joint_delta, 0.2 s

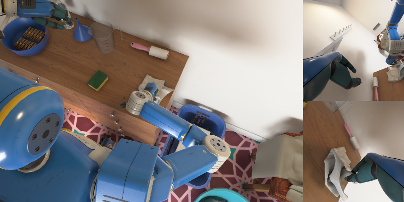R joints 38 46 -69 126 7 -92 65, 464 -127 880, 12 -30 -95, 98 18 6, 0, tips 14 39 126, 16 54 126, 6 45 62. L joints 49 123 -37 136 162 -25 -56, 431 199 1249, 36 -29 -89, -44 79 -43, 10, tips 15 -29 124, 15 -65 125, 6 -43 74. Torso joints 672. Base. Camera 104 -253 1791, 34 14 -93, 41 -91 2

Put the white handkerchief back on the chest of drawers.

R479500483490470522515501t502517494i502484494m500499501 L500500500500500500500499t500500500i500500500m500500500 B500500500
